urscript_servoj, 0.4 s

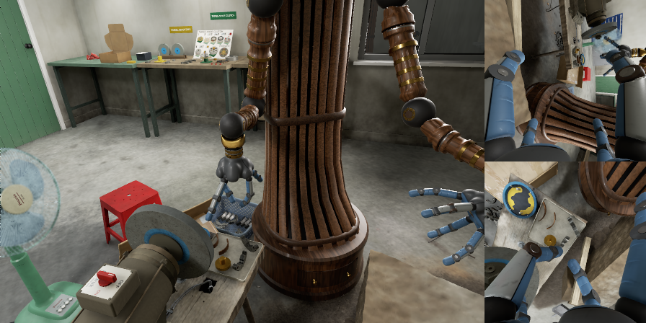R joints 1 -25 25 128 11 -104 -63, 305 -415 247, 1 0 -100, 76 65 0, 22, tips 0 -20 178, 146 0 157, 0 21 179, -146 0 158. L joints 4 23 12 57 47 -115 93, 588 129 242, -33 -82 -47, 34 -57 75, 195, tips 0 110 179, 110 0 179, 0 -110 179, -110 0 179. Torso joints 329. Base. Camera 1195 -551 858, -88 16 -45, 20 98 -5
servoj([0.0261, -0.4413, 0.4399, 2.2317, 0.1894, -1.8115, -1.0946]) # right
rq_move(227) # right
set_thumb([0.000, -0.020, 0.178]) # right
set_index([0.146, 0.000, 0.157]) # right
set_middle([0.000, 0.021, 0.179]) # right
set_ring([-0.146, 0.000, 0.158]) # right
servoj([0.0724, 0.4033, 0.2084, 0.9948, 0.8245, -2.0112, 1.6289]) # left
rq_move(0) # left
set_thumb([0.000, 0.110, 0.179]) # left
set_index([0.110, 0.000, 0.179]) # left
set_middle([0.000, -0.110, 0.179]) # left
set_ring([-0.110, 0.000, 0.179]) # left
set_torso([0.329])
set_base([0.000, 0.000, 0.0000])

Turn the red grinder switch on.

servoj([0.0253, -0.4213, 0.4637, 2.3149, 0.1988, -1.9242, -1.0988]) # right
set_index([0.145, 0.000, 0.158]) # right
set_ring([-0.146, 0.000, 0.157]) # right
servoj([0.0722, 0.4029, 0.2085, 0.9960, 0.8244, -2.0109, 1.6293]) # left
